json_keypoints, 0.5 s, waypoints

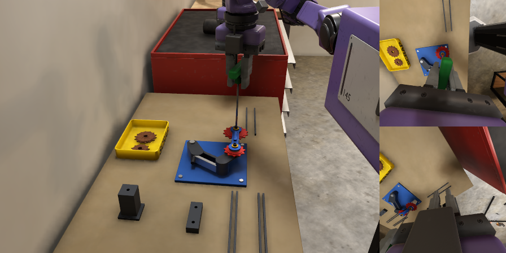R 333 -350 186, 0 0 -100, -61 -79 0, 17. L 353 -124 191, 0 0 -100, -87 49 0, 21. Base. Camera 479 593 506, -2 -86 -51, -100 4 -3
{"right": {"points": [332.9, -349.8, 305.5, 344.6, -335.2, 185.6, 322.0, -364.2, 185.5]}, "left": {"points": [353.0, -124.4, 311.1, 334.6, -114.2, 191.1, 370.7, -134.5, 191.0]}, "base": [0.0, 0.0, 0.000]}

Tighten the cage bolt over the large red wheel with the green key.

{"right": {"points": [333.1, -350.0, 305.6, 344.8, -335.4, 185.6, 322.3, -364.3, 185.5]}, "left": {"points": [352.8, -124.2, 306.1, 343.7, -119.3, 186.1, 361.1, -129.2, 186.1]}, "base": [-0.2, 0.0, 0.000]}
